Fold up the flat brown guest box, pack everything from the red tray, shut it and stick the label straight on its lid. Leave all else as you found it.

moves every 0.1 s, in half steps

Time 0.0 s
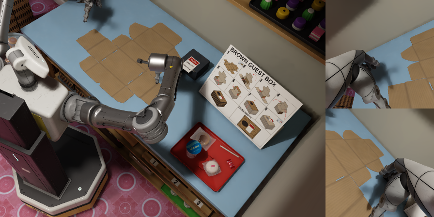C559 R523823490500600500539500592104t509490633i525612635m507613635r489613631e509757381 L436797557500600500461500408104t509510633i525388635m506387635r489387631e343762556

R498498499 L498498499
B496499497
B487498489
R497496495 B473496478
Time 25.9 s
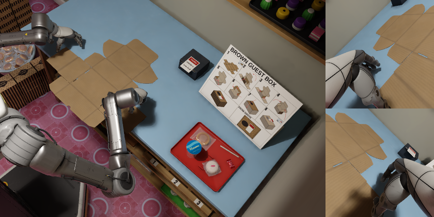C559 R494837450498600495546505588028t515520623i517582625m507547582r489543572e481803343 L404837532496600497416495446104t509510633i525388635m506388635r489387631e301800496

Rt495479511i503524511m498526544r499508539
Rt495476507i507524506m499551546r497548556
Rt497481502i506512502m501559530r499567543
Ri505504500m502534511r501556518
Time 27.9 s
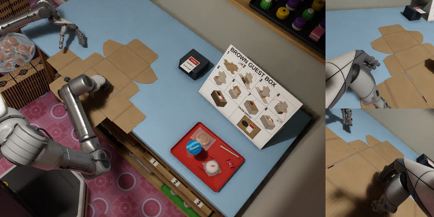C559 R443841471495600503553500585052t513516634i525585636m506584635r489585631e455820367 L409832533513574434425464444104t509510633i525387635m506388635r489387631e310796502

R449502518t500501500i500498500m501500500 L508490503465490495500
R482500504t500503500i500498500m500499500 L508492503466490493500
R500500497t500499500m500501500 L507492502466488493500
R502502496 L506492500466488496500
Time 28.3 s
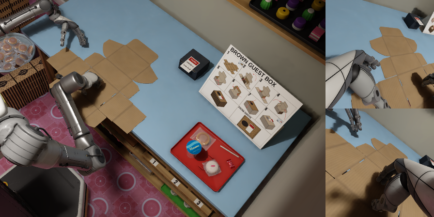C559 R436842474495600504554499584048t513519634i525583636m506583635r489585631e451821371 L411830534522554419428453449104t509510633i525387635m506388635r489387631e315797503

R500514497 L506494500466490496500
R500528497 L507494502465490495500
R500530497 L507494502465488495500
R500522497501500499500 L506492500466488493500
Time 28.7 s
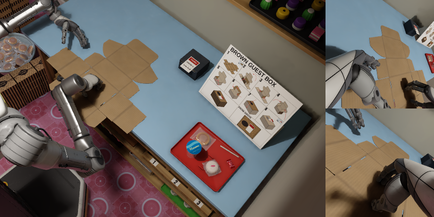C559 R436847474495600504554499584049t513518634i525583636m506584635r489585631e450822369 L412828534531530410430443457104t509510633i525387635m506388635r489387631e319797503

R500512494509500492500 L504494499466490493500
R497512491517500486500 L507494499465490495500
R496512490523500481500m500501501 L508494500465488495500
R496512490525500477500 L507494499468490495500
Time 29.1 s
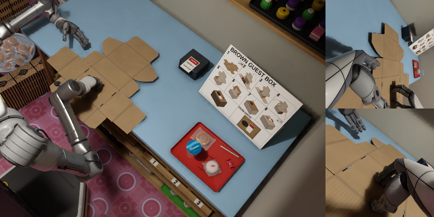C559 R436847474504599515553485583049t513517634i525583636m507583634r489585631e448824364 L414826534539504408430436467104t509510633i525388635m506388635r489387631e323798502

R496512490528500474500m500501502e491510459 L504496499480494497500
R496514490529500475500e494508459
R497514491528500477500m500502502
R499514493525500479500t500501500
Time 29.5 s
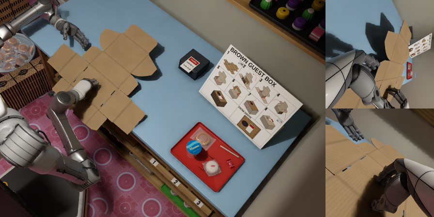C559 R435847473522591534548459578049t513518634i525583636m507583635r489585631e446826356 L415825534541496409430435471104t509510633i525388635m506388635r489387631e324799501

R499514493522498479500
R499514496520498481500 L506500494
R501512499514500489500 L526500475
L548502455
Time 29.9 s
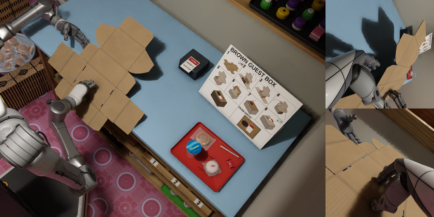C559 R434847472533582546541443571049t513518634i525583636m506583636r489585631e444827351 L417825532541496409430435471104t509510633i525388635m506388635r489387631e324800500

Rm500502501 L558502445
Rt500500501m500502500 L555502448
L549502453
L543500462
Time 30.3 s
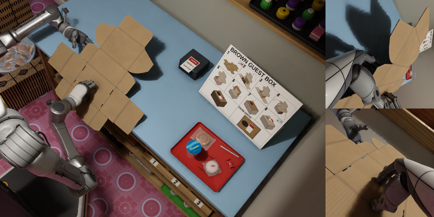C559 R434847472533582547541443571049t513518634i525583636m506584635r489585631e444827351 L428826522541496409430435471104t509510633i525388635m506388635r489387631e328805496

Rm500502501 L536500468
R506508503497500503500 L528500474
R507506504490500510500 L516500485
R510504505481500518500e508496520 L506498495
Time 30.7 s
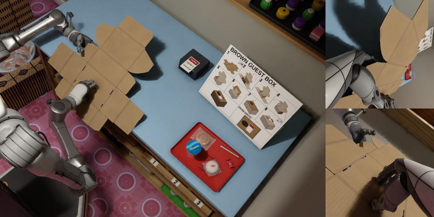C559 R434847472531584544543446573049t513518634i525583636m506584635r489585631e444827352 L434826516541496409430435471104t509510633i525388635m506388635r489387631e330806494

R510504507475500523500m500502502e512494527
R511506509472500526500t500499500e510492534
R510508507472500526500e510492537
R510508507471500525500m500503502
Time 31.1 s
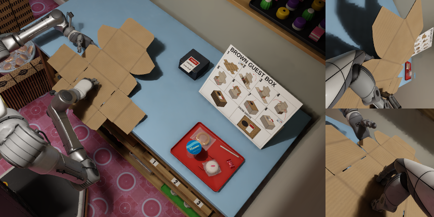C559 R435847473515595528550468581049t513518634i525583636m506583634r489585631e446825358 L434826516541496409430435471104t509510633i524386634m506388635r489387631e330806494

R510510505470500526500
R510510505471500528500i500501500m500504503 L500496497500500500500i501502501
R507512502475500523500t500500499 L499492493i501503501
R503512500480500516500 L495486489500500497500i501504501
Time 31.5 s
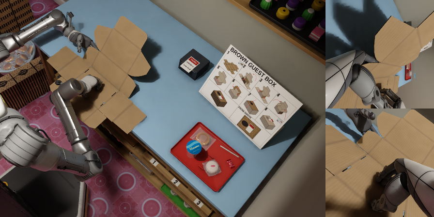C559 R436847474499600510553493584049t513517634i525583636m506582634r489585631e448823367 L434826516541496409430434471104t509510633i524386634m506386635r489387631e330807494

Rt500501499m500505503 L488480481500502494500
R500512497494500506500t500501500m500505503 L481478474500502492500i501502501
R500512494 L474482470503504486500i501500500
Rm501506504 L471490470508506482500i500499500m501502501r500504501
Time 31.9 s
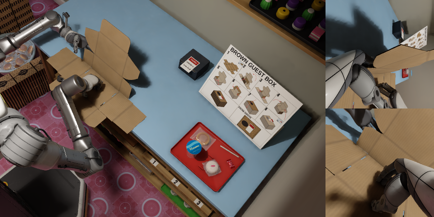C559 R436847474495600505553498585049t513517634i525584636m506583635r489585631e449823369 L430822512540495408426439471104t509510633i526389635m506387635r488383630e324809491

L474498475512510481500m500501500
L479502481515510481500r500506502
Rm500506503 L482506481513510482500
Rm500507503 L482506481513512482500m500499500r501506502
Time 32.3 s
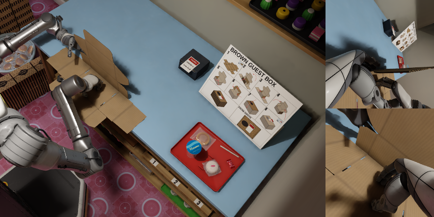C559 R436847474495600505554498584049t513518634i525584636m507582635r489585631e448823369 L425823508533499406417453471104t509510633i525388635m506388635r488385631e321812487

L481506482516514479500r501506502
L481508485518516481500
Rt500500501m500508503 L488506490512512489500
L497502497503504497500
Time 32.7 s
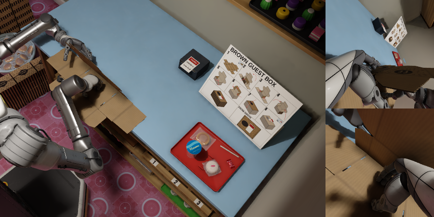C559 R436847474495600505553498584049t513518634i525584636m507583635r489585631e448823369 L421825505525506403409467475104t509510633i525388635m506387635r489388632e321812487

L507496502493496507500r499503500
Rt500499500m500508502 L513492507488490514500
L515490510485488517500
Rt500498500 L517490512485488517500r499501500
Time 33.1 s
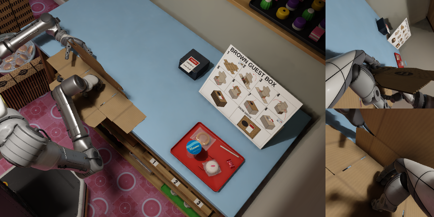C559 R436847474495600505553498585048t513519634i525584636m507583635r489585631e449823369 L423823506530501404413459473104t509510633i525388635m506387635r489389632e321812487

Rm500508502 L521492513485490519500r499500500
L524494516485490519500
L525496518485490519500r500499500
Rt500497500m500509503 L524498516487490521500
